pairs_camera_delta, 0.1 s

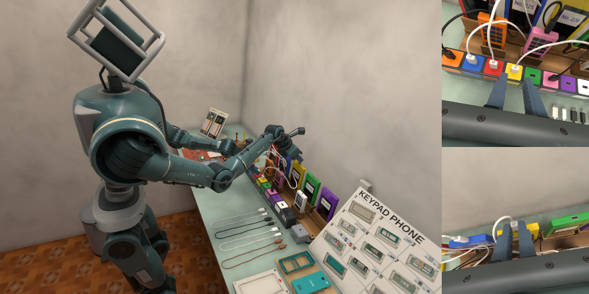R 343 51 1048, 65 51 57, 32 50 -81, 11. L 163 110 1123, 65 51 56, 33 48 -81, 26. Base. Camera 1584, 3 -86 -51

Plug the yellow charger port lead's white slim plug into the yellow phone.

R: position x=-1 y=+5 z=+3 rotation rx=-0.2 ry=-0.2 rz=+0.4 grip=-11 | L: position x=+0 y=+0 z=+0 | base forward=+0 left=+0 turn_left=+0.0
